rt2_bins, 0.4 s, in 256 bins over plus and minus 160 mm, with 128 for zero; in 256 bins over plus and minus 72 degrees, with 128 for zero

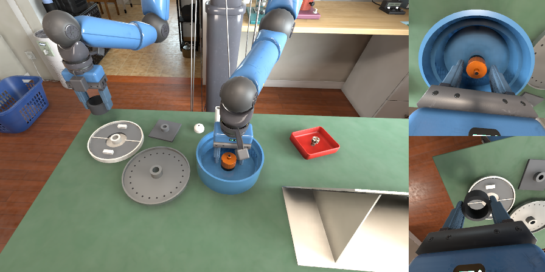R 420 -399 117, 0 0 -100, 0 100 0, 58. L 554 14 44, 0 0 -100, -3 -100 0, 59. Base. Camera 915 -42 524, -68 -3 -73, -5 100 1

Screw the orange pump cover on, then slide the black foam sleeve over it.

0 152 201 127 128 128 128 120 127 137 165 128 128 148 93 128 128 128
